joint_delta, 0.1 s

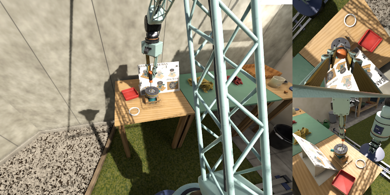R joints -1 33 93 0 55 -129, 828 9 309, -1 -1 -100, 76 65 -1, 31. Torso joints 162. Base. Camera 62 194 778, 73 -14 -67, -19 -98 0

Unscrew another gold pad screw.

R501498507503488289491 B500500500
